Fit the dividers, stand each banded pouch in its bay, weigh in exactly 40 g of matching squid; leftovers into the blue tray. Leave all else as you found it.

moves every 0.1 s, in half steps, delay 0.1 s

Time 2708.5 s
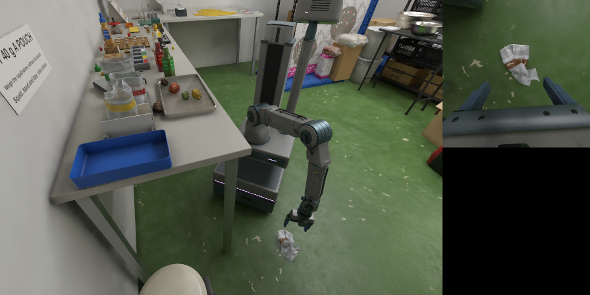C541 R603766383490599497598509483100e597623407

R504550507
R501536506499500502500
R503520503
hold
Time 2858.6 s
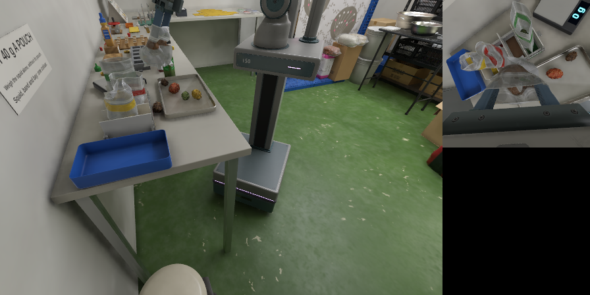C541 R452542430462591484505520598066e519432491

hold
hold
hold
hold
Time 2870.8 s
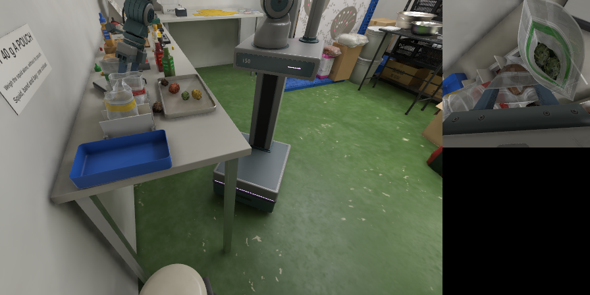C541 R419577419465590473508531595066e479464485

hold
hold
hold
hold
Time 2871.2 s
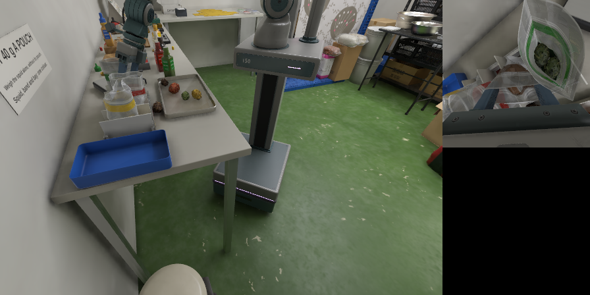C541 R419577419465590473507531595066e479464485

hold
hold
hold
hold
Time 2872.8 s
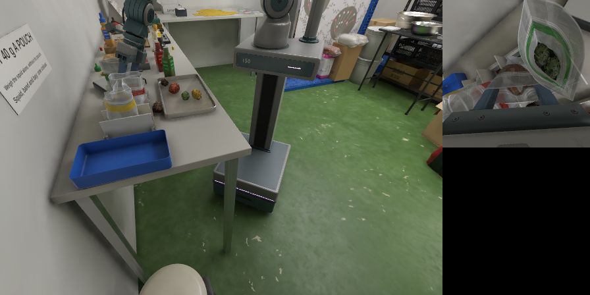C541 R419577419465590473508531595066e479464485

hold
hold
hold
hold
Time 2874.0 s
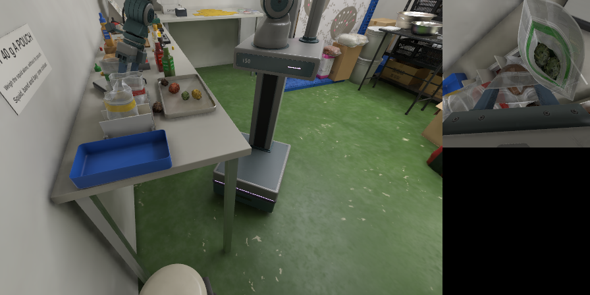C541 R419577419465590473508531595066e479464485

hold
hold
hold
hold
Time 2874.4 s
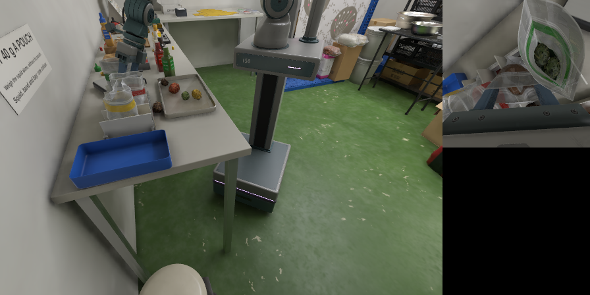C541 R419577419465590473508531595066e479464485

hold
hold
hold
hold
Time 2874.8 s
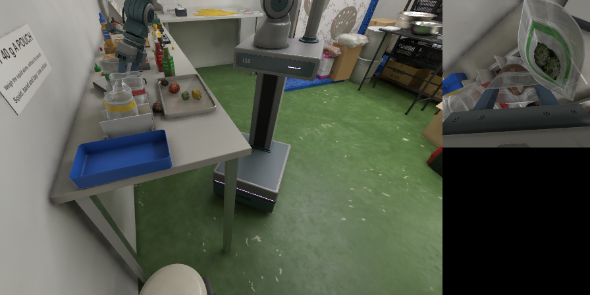C541 R419577419465590473508531595066e479464485

hold
hold
R500500500500500500490
R500500500500500500490
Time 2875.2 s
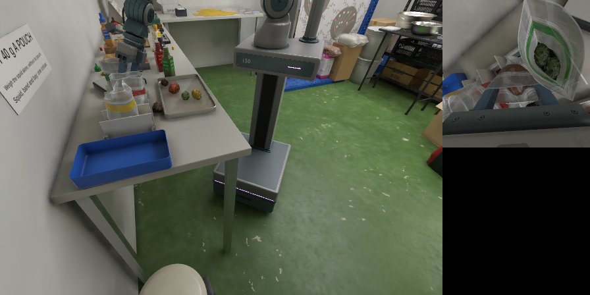C541 R419577419465590473508531595066e479464485

R500500500500500500504
hold
R500500500500500500494
hold
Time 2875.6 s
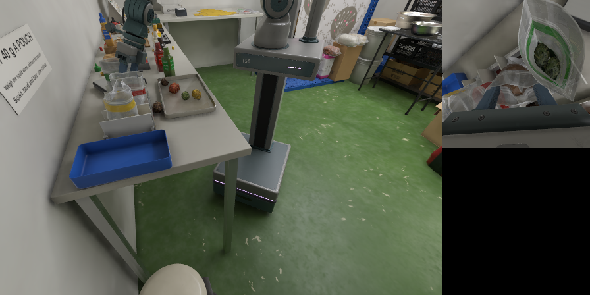C541 R419577419465590473508531595058e479464485

hold
hold
hold
hold
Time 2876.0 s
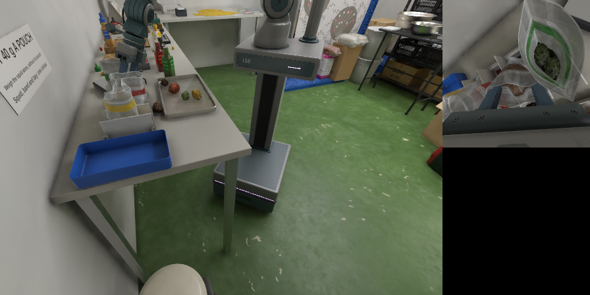C541 R419577419465590473508531595054e479464485

R500500500500500500492
hold
hold
hold
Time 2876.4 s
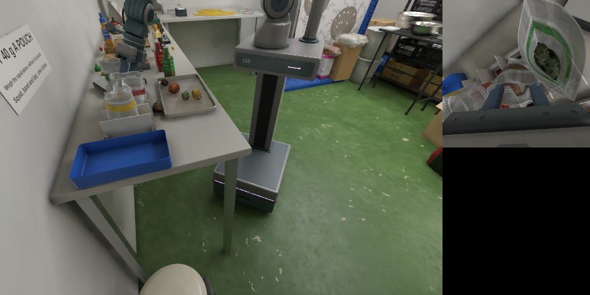C541 R419577419465590473508531595046e479464485

R502498501500500500490
R502498501500500500490
R500500500500500500504
hold
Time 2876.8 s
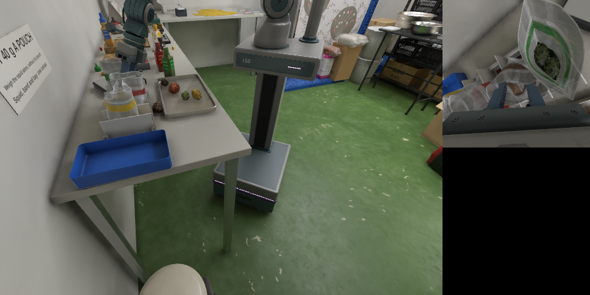C541 R419577419465590473508531595040e479463485

hold
hold
hold
hold
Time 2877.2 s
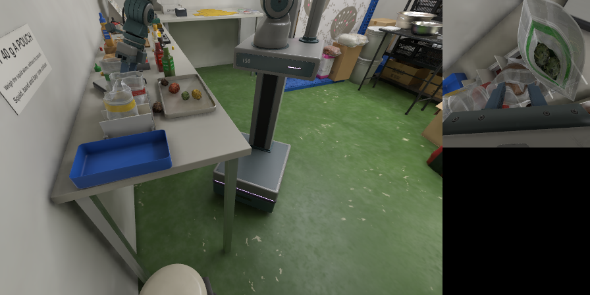C541 R419577419465590473508531595040e479464485

hold
hold
hold
hold
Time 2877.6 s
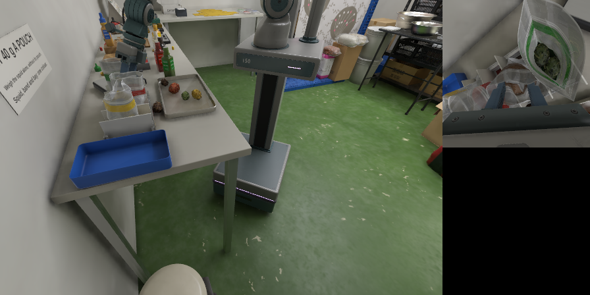C541 R419577419465590473508531595040e479464485

hold
hold
hold
hold
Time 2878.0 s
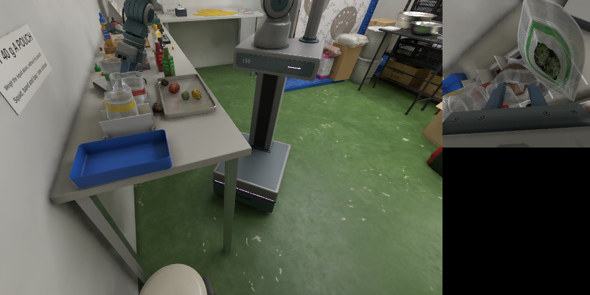C541 R419577419465590473508531595040e479464485

hold
hold
hold
hold
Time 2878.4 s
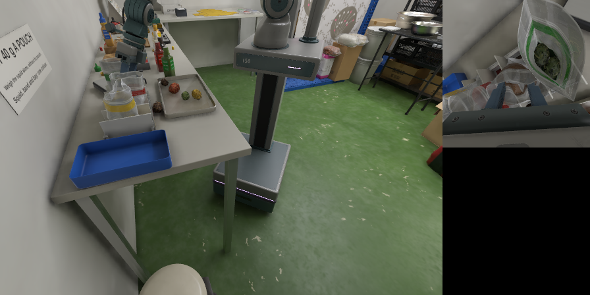C541 R419577419465590473508531595040e479464485

hold
hold
hold
hold
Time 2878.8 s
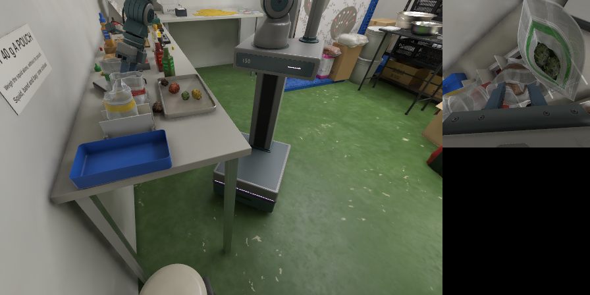C541 R419577419465590473508531595040e479464485

hold
hold
hold
hold
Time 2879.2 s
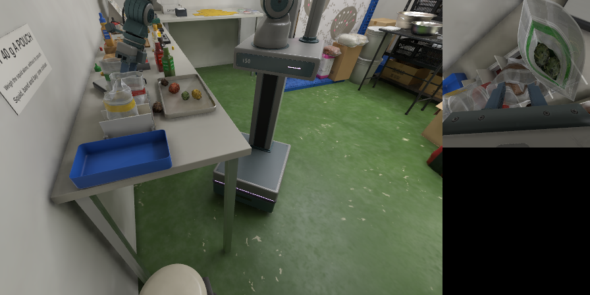C541 R419577419465590473508531595040e479464485

hold
hold
hold
hold
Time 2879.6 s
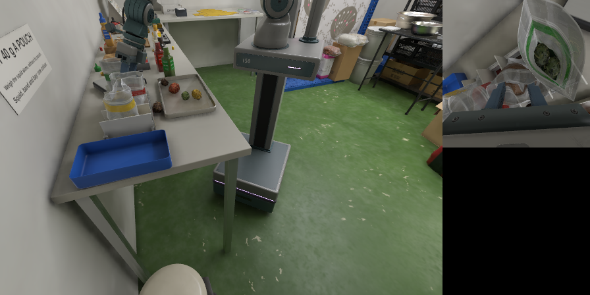C541 R419577419465590473508531595040e479464485

hold
hold
hold
hold
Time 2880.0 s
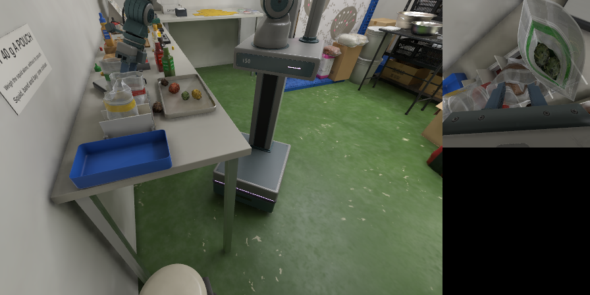C541 R419577419465590473508531595040e479464485

hold
hold
hold
hold
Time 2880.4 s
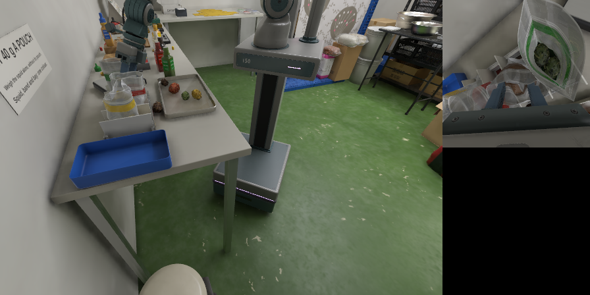C541 R419577419465590473508531595040e479464485

hold
hold
hold
hold
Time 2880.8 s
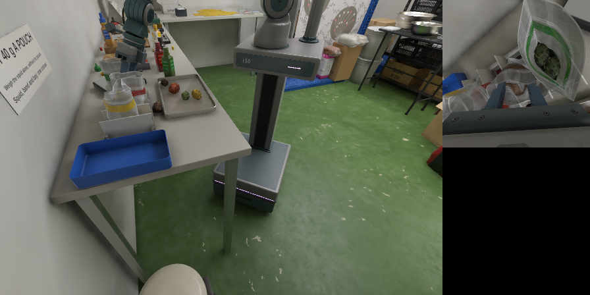C541 R419577419465590473508531595040e479464485

hold
hold
hold
hold
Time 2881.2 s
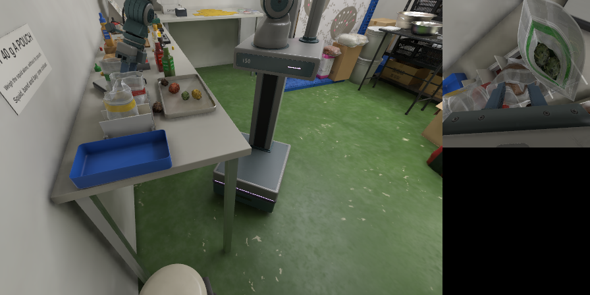C541 R419577419465590473508531595040e479464485

hold
hold
hold
hold
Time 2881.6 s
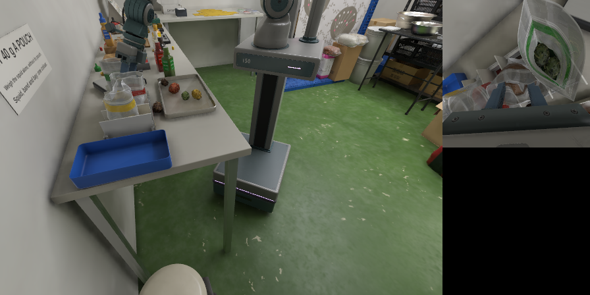C541 R419577419465590473508531595040e479464485

hold
hold
R504512495500500500460
R507524492
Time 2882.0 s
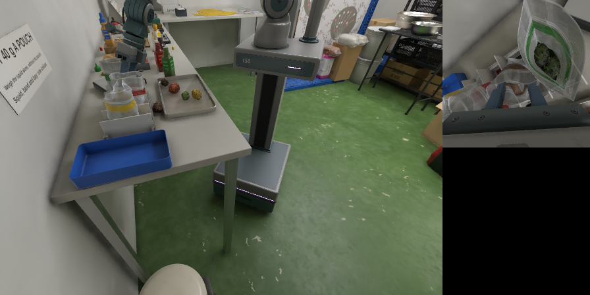C541 R419577419465590473508531595040e479464485

R507522492
hold
hold
hold
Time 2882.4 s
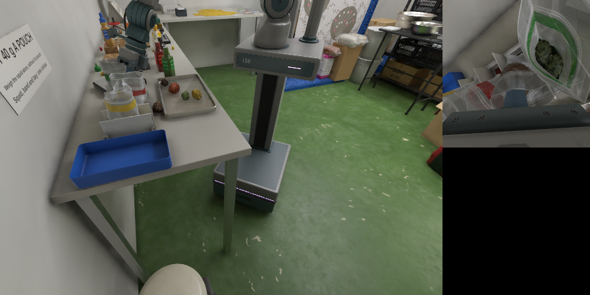C541 R420580418465590473508531595000e479465482

hold
hold
hold
hold
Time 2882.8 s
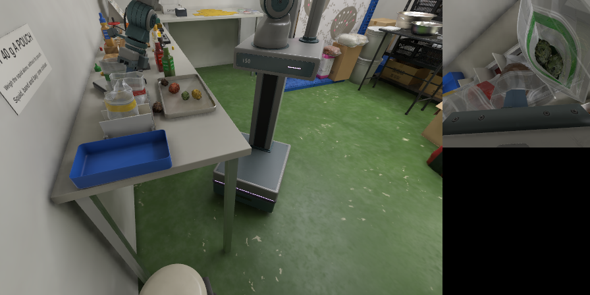C541 R420580418465590473508531595000e479465482

hold
hold
hold
hold
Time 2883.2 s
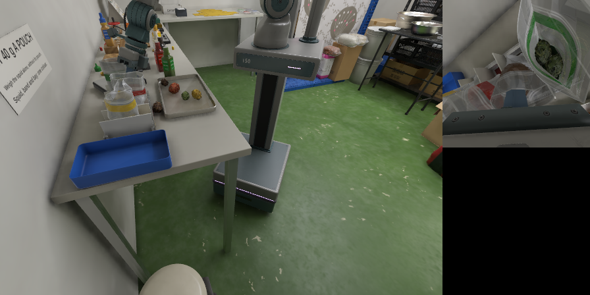C541 R420580418465590473508531595000e479465482

hold
hold
hold
hold
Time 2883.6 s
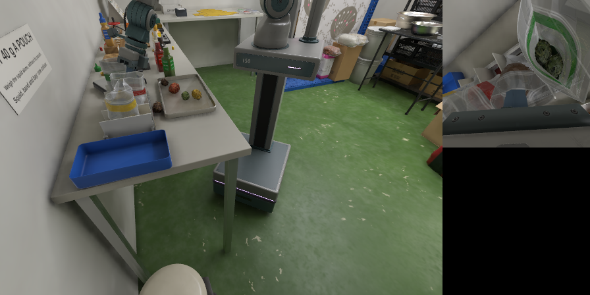C541 R420580418465590473508531595000e479465482

hold
hold
hold
hold
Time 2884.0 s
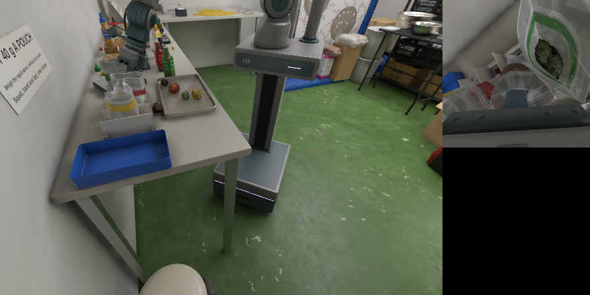C541 R420580418465590473508531595000e479465482

hold
hold
hold
hold
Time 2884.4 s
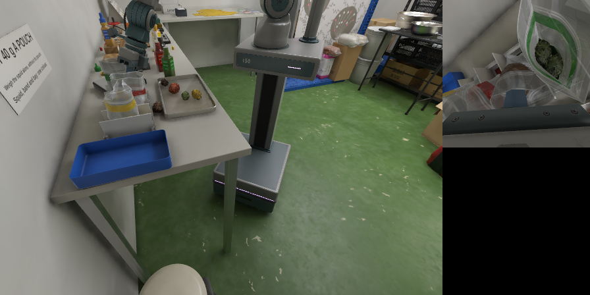C541 R420580418465590473508531595000e479465482

hold
hold
hold
hold
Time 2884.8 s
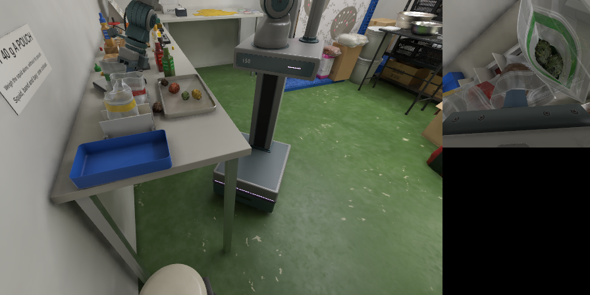C541 R420580418465590473508531595000e479465482

hold
hold
hold
hold
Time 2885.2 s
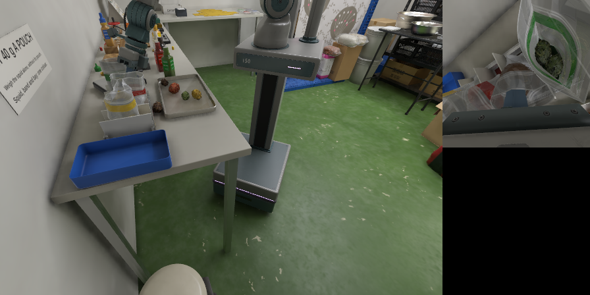C541 R420580418465590473508531595000e479465482

hold
hold
hold
hold
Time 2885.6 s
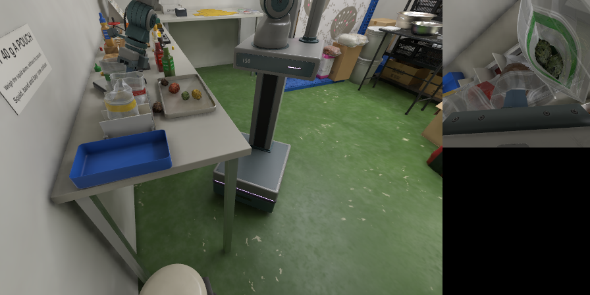C541 R420580418465590473508531595000e479465482

hold
hold
hold
hold
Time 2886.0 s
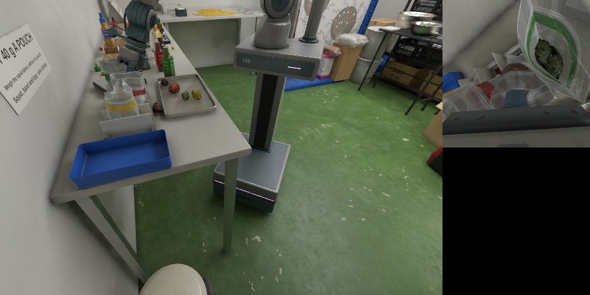C541 R420580418465590473508531595000e479465482

hold
hold
hold
hold
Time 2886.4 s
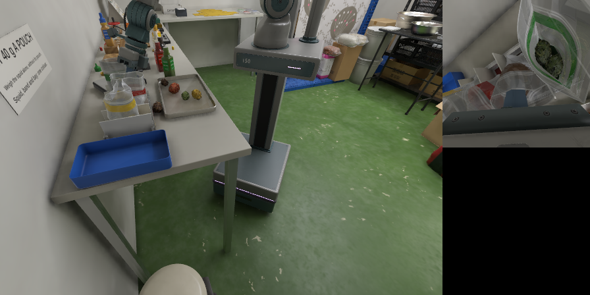C541 R420580418465590473508531595000e479465482

hold
hold
hold
hold
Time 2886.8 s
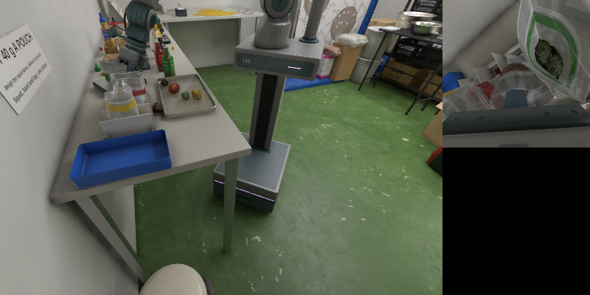C541 R420580418465590473508531595000e479465482

hold
hold
hold
hold
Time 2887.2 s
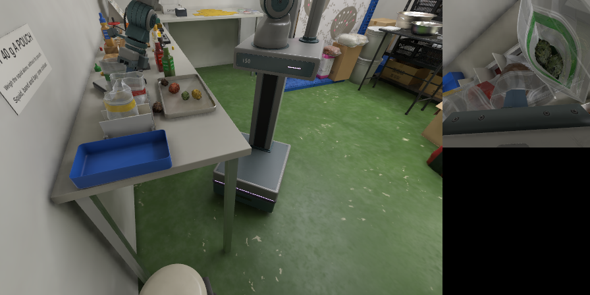C541 R420580418465590473508531595000e479465482

hold
hold
hold
R509504498
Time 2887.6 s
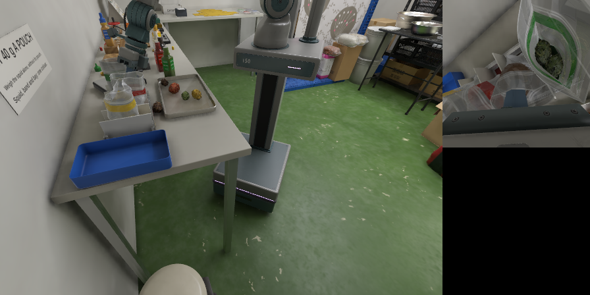C541 R420580418465590473508531595000e479465482

R518506497
R516504496
hold
hold
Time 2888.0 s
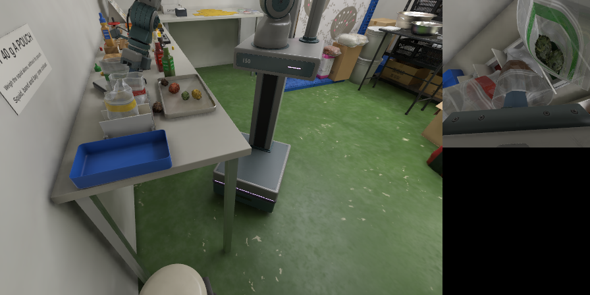C541 R422581418465590473508531595000e480463479

hold
hold
hold
hold
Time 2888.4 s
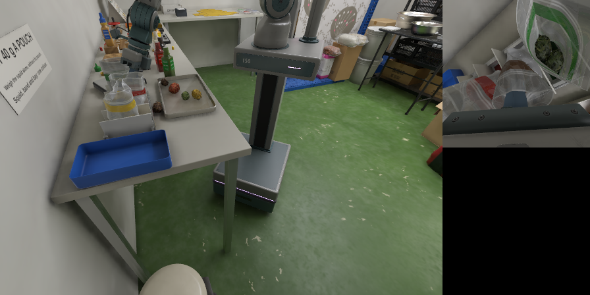C541 R422581418465590473508531595000e480463479

hold
hold
hold
hold
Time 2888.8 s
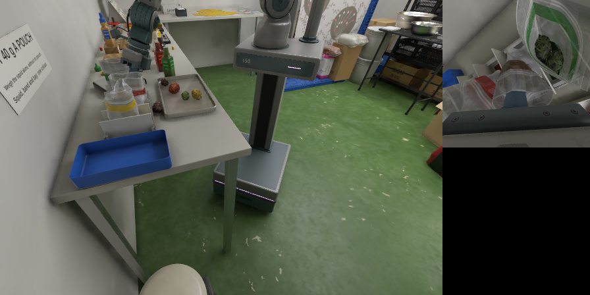C541 R422581418465590473508531595000e480463479

hold
hold
hold
hold
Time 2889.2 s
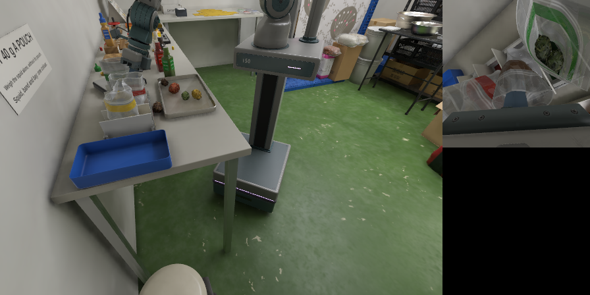C541 R422581418465590473508531595000e480463479

hold
hold
hold
hold
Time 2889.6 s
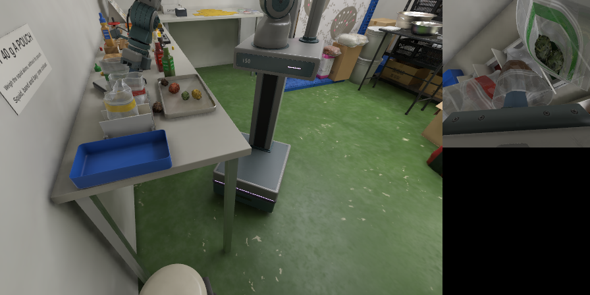C541 R422581418465590473508531595000e480463479

hold
hold
hold
hold
